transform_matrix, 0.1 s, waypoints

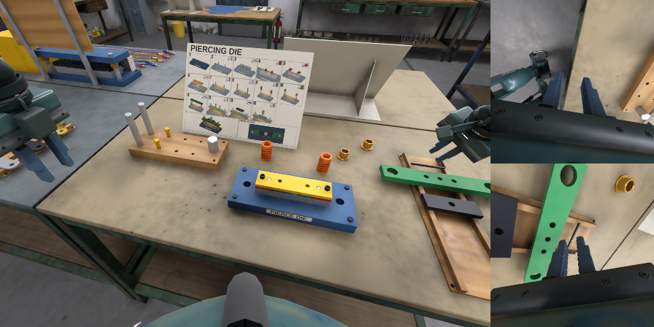R 547 -500 110, 40 -10 -91, 86 39 34, 15. L 391 331 212, -1 1 -100, 96 -27 -1, 30. Base. Head 0 43. Camera 112 0 480, 73 0 -68, 0 -100 0
right matrix: -0.320 0.857 0.404 0.547 0.916 0.389 -0.101 -0.500 -0.244 0.337 -0.909 0.110; gripper: 0.015
left matrix: 0.269 0.963 -0.010 0.391 0.963 -0.269 0.012 0.331 0.009 -0.012 -1.000 0.212; gripper: 0.030
base: 0.000 0.000 0.000
head: -0.001 0.752

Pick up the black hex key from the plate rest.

right matrix: 0.035 0.891 0.452 0.566 0.993 0.021 -0.118 -0.521 -0.115 0.453 -0.884 0.094
left matrix: 0.269 0.963 -0.010 0.391 0.963 -0.269 0.012 0.331 0.009 -0.013 -1.000 0.212
head: 0.006 0.751
